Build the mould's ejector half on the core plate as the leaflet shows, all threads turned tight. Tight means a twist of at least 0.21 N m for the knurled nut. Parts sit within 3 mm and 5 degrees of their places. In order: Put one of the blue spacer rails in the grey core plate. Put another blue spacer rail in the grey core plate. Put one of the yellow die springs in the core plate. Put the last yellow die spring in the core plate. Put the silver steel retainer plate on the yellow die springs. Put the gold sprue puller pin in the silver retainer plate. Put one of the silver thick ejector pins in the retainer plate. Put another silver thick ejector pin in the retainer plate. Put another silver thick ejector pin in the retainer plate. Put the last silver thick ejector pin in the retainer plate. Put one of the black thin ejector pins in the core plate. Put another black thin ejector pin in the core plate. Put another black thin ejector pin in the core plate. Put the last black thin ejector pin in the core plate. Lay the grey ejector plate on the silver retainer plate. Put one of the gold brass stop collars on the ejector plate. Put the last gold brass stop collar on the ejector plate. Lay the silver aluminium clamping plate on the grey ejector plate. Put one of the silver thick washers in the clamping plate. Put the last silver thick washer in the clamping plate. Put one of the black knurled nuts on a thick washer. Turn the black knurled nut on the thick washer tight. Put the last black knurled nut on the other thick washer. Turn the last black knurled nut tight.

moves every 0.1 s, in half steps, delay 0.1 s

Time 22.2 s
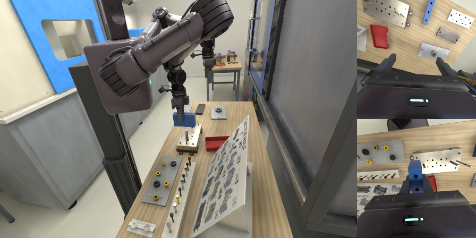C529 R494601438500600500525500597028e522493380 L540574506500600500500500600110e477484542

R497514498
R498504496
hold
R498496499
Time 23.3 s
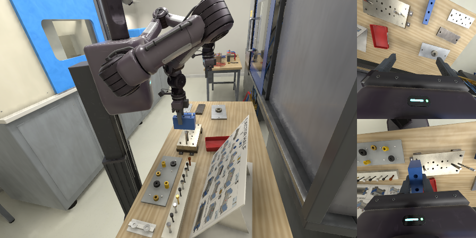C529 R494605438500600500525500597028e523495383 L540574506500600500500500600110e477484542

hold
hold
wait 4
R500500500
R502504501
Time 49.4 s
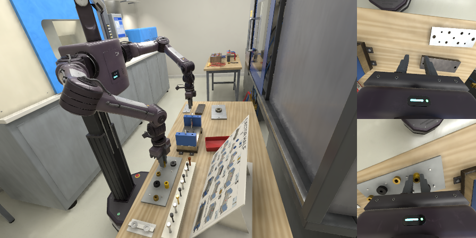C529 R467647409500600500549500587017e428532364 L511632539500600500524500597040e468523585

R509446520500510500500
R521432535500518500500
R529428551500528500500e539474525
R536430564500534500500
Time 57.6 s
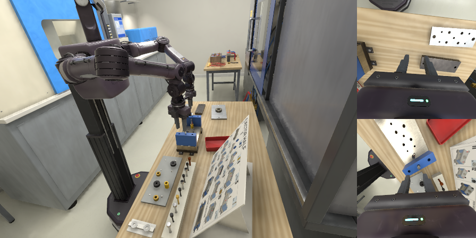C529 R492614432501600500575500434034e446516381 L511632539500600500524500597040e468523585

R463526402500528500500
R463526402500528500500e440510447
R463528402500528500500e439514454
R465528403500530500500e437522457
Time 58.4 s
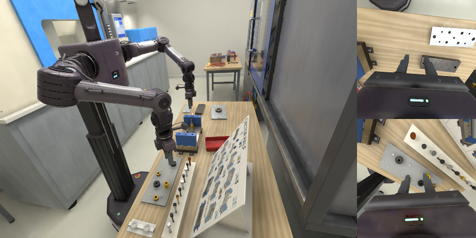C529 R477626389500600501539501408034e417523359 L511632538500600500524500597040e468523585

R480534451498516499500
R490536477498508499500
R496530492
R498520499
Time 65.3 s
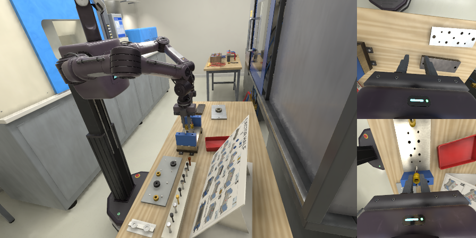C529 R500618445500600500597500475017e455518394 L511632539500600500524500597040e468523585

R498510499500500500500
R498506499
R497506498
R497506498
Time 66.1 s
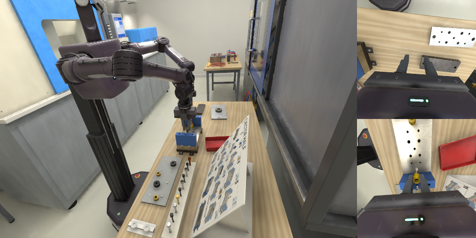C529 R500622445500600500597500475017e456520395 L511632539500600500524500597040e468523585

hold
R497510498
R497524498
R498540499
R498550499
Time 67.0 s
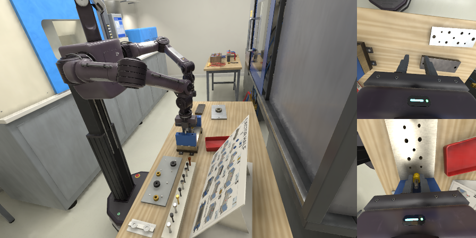C529 R500635445500600500597500475017e457528398 L511632539500600500524500597040e468523585

R498504499
hold
hold
R498500499
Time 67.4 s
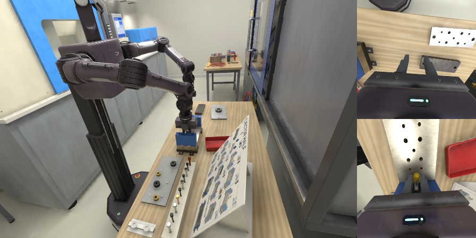C529 R500637445500600500597500475017e457529398 L511632539500600500524500597040e468523585

hold
hold
hold
R498500499500500500517 L498498499500500500540
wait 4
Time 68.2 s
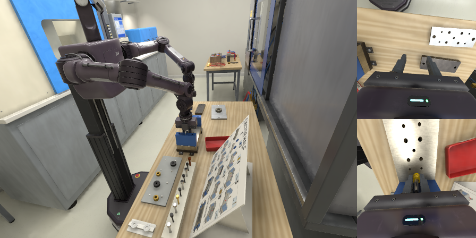C529 R500637445500600500597500475021e457529398 L511632539500600500524500597061e468523585

hold
R496496499
R497484498 L495498503500508500500
R497470498 L494498513500518500500
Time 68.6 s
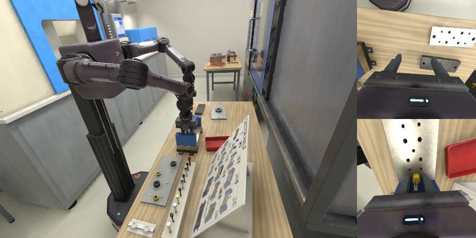C529 R500637445500600500597500475034e457529398 L511632539500600500524500597080e468523585

R496444499 L493500525500534500500
R494418498 L491502537500550500500e485506519
R487412487 L488502544498560499500e477506525
R476422476 L488504547500564500500
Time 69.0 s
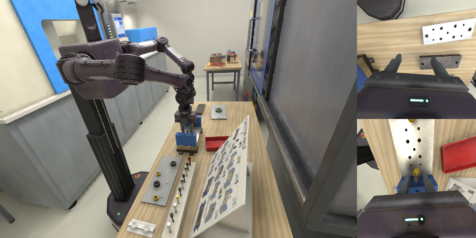C529 R500625445500600500597500475034e456522395 L510633544500600500548500588080e465523588

R461452456 L488502547501566498500e478512521
R446486436 L490502545501566498500
R439520431e459504442 L488504547500566500500e476512524
R443548437e463514450 L491502547500566500500
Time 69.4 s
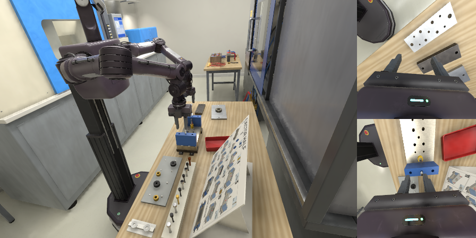C529 R492614436500600500597500475034e448516384 L508634555500600500584500554080e459524595

R448564443e467526458 L490504548500566500500e481508518
R453568450e472530468 L493504548501564498500e476510517
R463554463 L491508544501558498500e483506512
R477534474 L493514535500550500500
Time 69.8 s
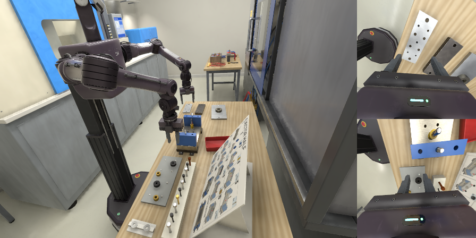C529 R481627423500600500597500475034e440521374 L506635566500600500600500506080e453526600

R487518484 L491524524500534500500
R495506493 L496530512501518498500e507518495
L498526503
L498518499
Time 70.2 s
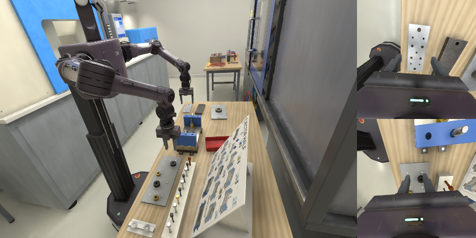C529 R478632420500600500597500476034e438523371 L505640572500600500598500479080e451528600

L498506499
L497500498500500500500
hold
hold
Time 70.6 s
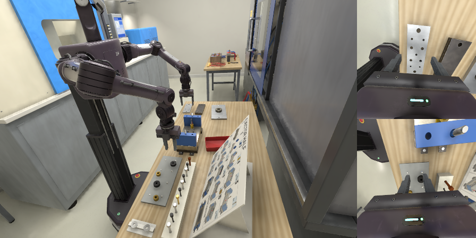C529 R478632420500600500597500475034e438523371 L505643572500600500598500478080e452529600

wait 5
L498504499
L498514499
L498526499
L498532499
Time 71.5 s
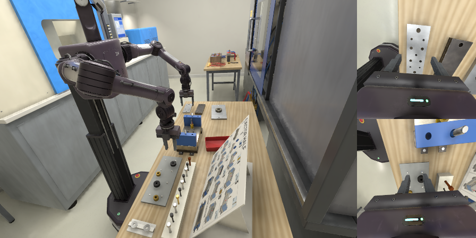C529 R478632420500600500597500475034e438523371 L506645572500600500598500479080e453530599

L498526499
L497516500
L497506500
L497500500
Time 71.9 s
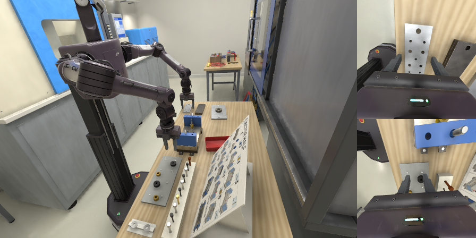C529 R478632420500600500597500475034e438523371 L506651572500600500598500478080e455532597

hold
hold
L498498499500500500460
L498498499500500500460
L498498499500500500460
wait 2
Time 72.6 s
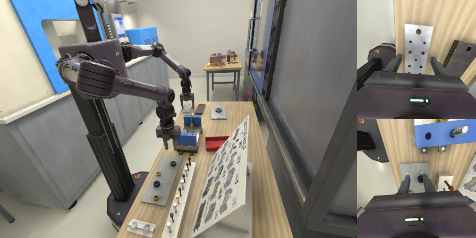C529 R478632420500600500597500475034e438523371 L506651572500600500598500479079e455532597

L497498498500500500460
L498496499500500500460
L498496499500500500490
L498496499500500500490
L498496499500500500490
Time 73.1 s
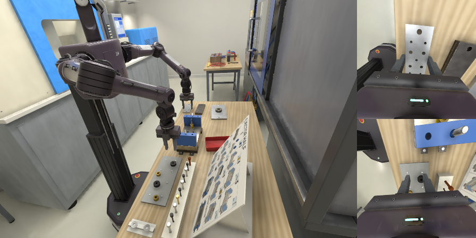C529 R478632420500600500597500475034e438523371 L506651572500600500598500478058e455532597

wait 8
L498480496
L499464492
L501448473
L500436452
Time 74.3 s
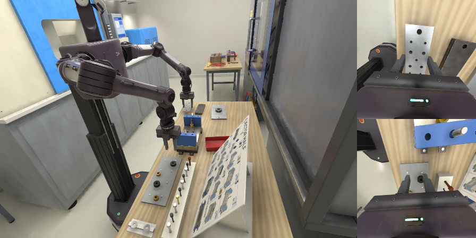C529 R478632420500600500597500475034e438523371 L506647571499600500598501479058e454531598

L506434428
L508442412
L511448406500502500500e544486464
L511448406e544484461
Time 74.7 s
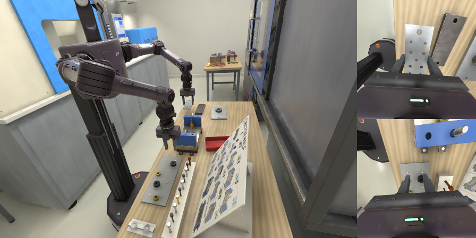C529 R478632420500600500597500475034e438523371 L508635555500600500598500478058e457528596

L509448405e542486457
L508448407e546488452
L508448407e545484449
L508448407500502500500e545482444
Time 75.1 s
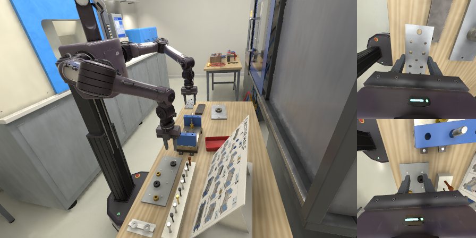C529 R478632420500600500597500475034e438523372 L511624534500600500598500478058e466525587

L509448405e544482435
L509450405e542468428
L509458405e538466423
L510462403500502497500e534466415
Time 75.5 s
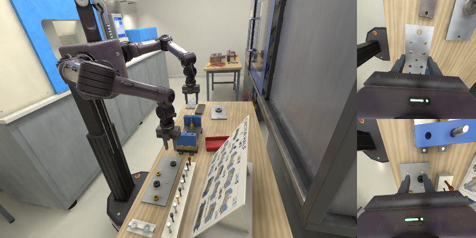C529 R478633420500600500597500475034e438523371 L513614513500600500597500477058e475520574

L507470401e531474407
L510476401e526488403
L511480399e520498404
L510478401497502500500e513492400
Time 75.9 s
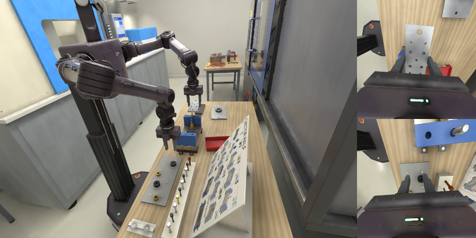C529 R478632420500600500597500475034e438523371 L516609491500600500597500476058e482515554

L507484411e504484401
L506492425
L503504451
L500516477
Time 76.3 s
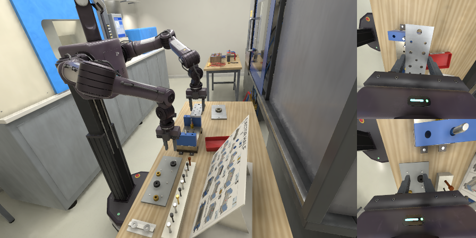C529 R478633419500600500597500475034e438523371 L518608471500600500597500476058e483513535

L501516496
L499510502
R498498503 L498502503501500498500
hold
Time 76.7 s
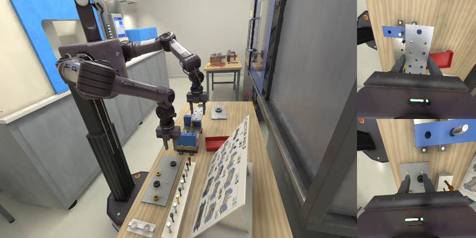C529 R478632420500600500597500475034e438523371 L518612469500600499597500476058e483516531

L498494503
hold
hold
hold
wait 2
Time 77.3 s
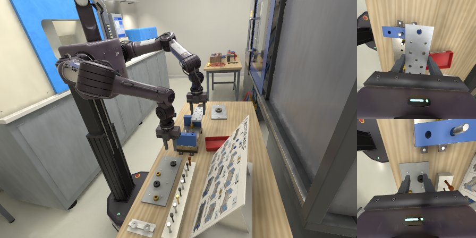C529 R478633420500600500597500475034e438523371 L518612469500600500597500476058e483516530

L495496506
hold
hold
hold
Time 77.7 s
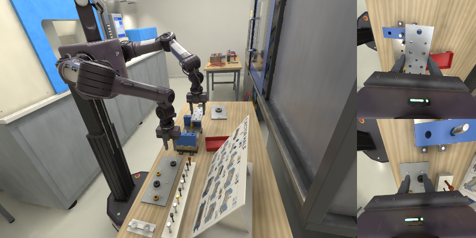C529 R478633420500600500597500475034e438523371 L518612470500600500597500476058e483516531

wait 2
L484494495
L467496487
L452498477
L444502471499500502500
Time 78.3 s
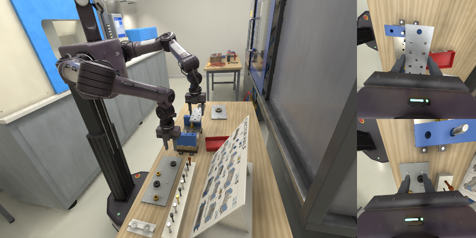C529 R478633420500600500597500475034e438523371 L515613468500600500597500476058e483516530

L447512473
L459524480
L477530490
L493528499
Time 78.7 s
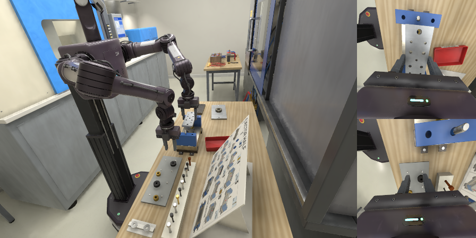C529 R478632420500600500597500475034e438523371 L505617462500600500597500476058e483519528

L499518504
L498508503
L496504502
L498502503
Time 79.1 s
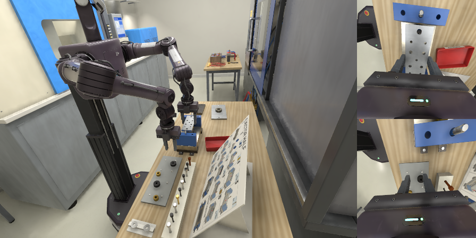C529 R478633420500600500597500475034e438523371 L504622462500600500597500476058e483522527

L498502503
L498500503
L498498503
hold
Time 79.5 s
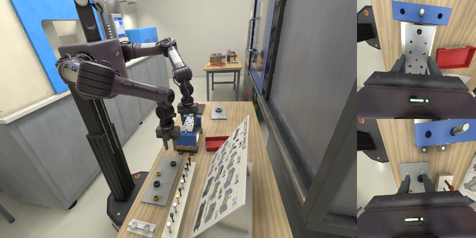C529 R478633420500600500597500475034e438523371 L504624462500600500597500476058e483523526

hold
L498506503
L498518503e499508489
L498530503e498516486
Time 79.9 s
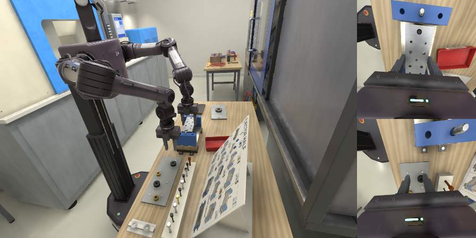C529 R478633420500600500597500475034e438523371 L504625462500600500597500476058e483524526

L499536504
L498526503
L498510503
L498498503
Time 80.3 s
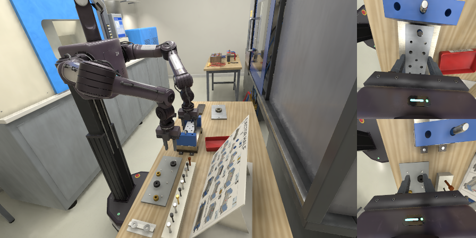C529 R478633420500600500597500475034e438523371 L504633462500600500597500476058e483528524

hold
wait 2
L498494503
hold
hold
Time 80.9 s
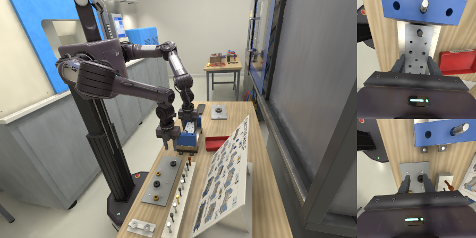C529 R478633420500600500597500475034e438523371 L504633462500600500597500476058e483528524

hold
R498498503500500500492 L498498503500500500514
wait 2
R499498502
hold
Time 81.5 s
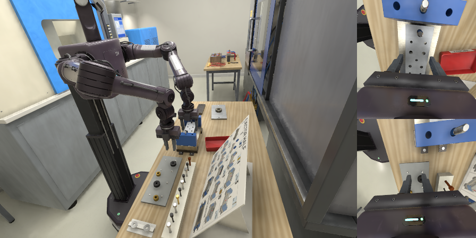C529 R478633420500600500597500475026e438523372 L504633462500600500597500476072e483528524

hold
R498498499 L499498502
R500496487 L498486503
R501492470 L498472506
R504486444500502500500 L500456516
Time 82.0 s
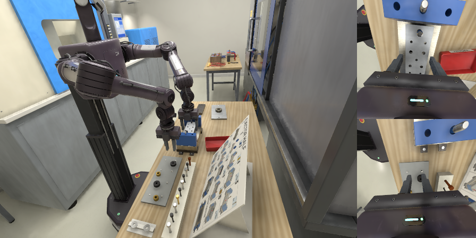C529 R478632418500600500597500475026e437523371 L504632462500600500597500476072e483528524

R509480421 L503444528
R509478408 L509450553
R510478403e460484473 L514464575
R512478402498502499500e467484481 L517480591
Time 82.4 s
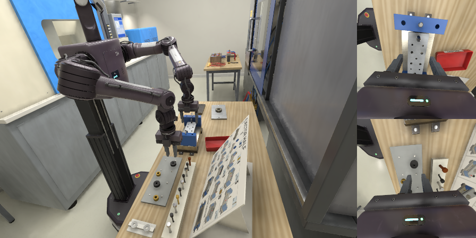C529 R480629402500600501597501475026e428521364 L505622468500600500597500476072e484521533

R510478403e470496484 L521490596
R509478402e468510485 L520500597
R511478399500502500500e479504491 L518504596e489494565
R510478401 L517516595
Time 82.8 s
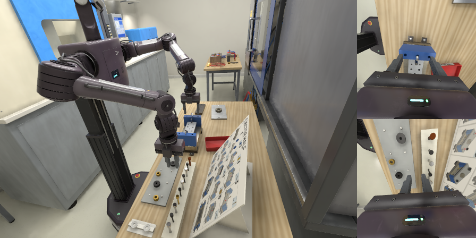C529 R483624379500600500597500474026e420519360 L510619488500600500597500476072e483518550

R512478405 L520522590
R508490417 L516536592
R507498434 L517536591
R504512460 L517534588
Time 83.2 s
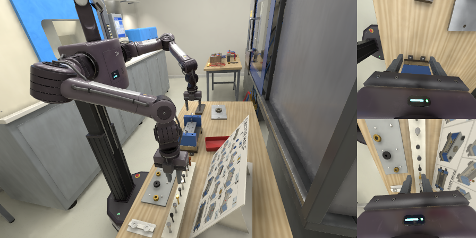C529 R485621358500600501596500473026e417519359 L515624509499600500597500475072e479519564

R501524483 L515530578e488510528
R498524493 L510522559e493502515
R497516500e510516503 L507512536e497506508
L502504517e500504500
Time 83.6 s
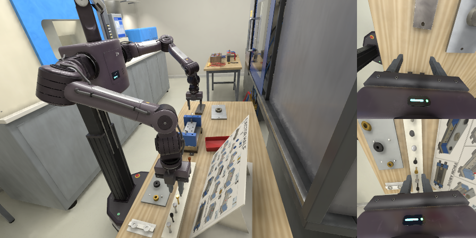C529 R486625352500600500596501473026e419522359 L518632525499600500597501475072e476521572

L498502506501500498500
hold
R499498502500502500500
hold
